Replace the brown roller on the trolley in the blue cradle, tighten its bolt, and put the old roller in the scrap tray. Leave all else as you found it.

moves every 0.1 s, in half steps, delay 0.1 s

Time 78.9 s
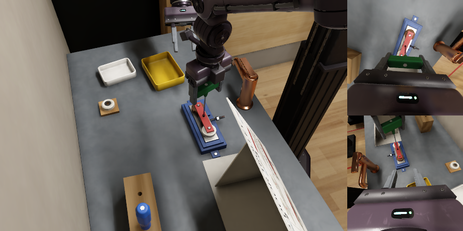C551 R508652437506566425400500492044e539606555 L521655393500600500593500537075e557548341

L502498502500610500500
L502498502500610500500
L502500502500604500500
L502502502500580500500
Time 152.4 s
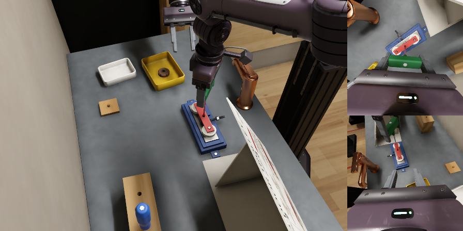C551 R507651437507566425400500491044e539606554 L521655394500600500468500405075e560559337

L504504501500522500500
L504504501500580500500e495490503
L502504500500606500500
L502504502500612498500
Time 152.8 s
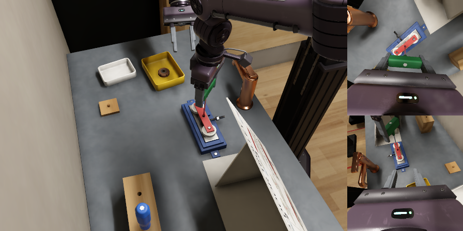C551 R507651437507566425400500491044e539606554 L521655394500600500436500423075e559557338

L502502502500614498500e488484510
L504500503500614500500
L504500501502612500500
L504500501502610500500
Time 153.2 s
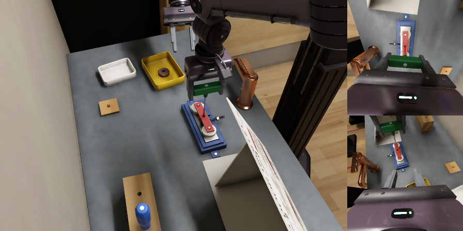C551 R507651437507566425400500491044e539605554 L521655394500600500400500497075e558553339

L504500503500610500500
L504500503500610500500
L504500503500610500500
L504500501502610500500e495482509
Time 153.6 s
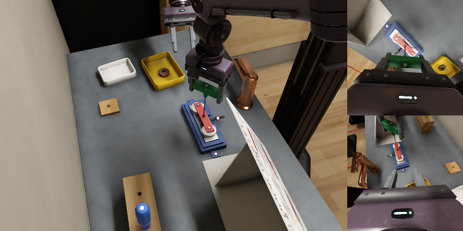C551 R507651437507566425400500491044e539605554 L521655394500600500423500564075e557552340

L504500501502610500500
L504500501500610500500
L504500501500610500500e497500504
L504500501500608498500
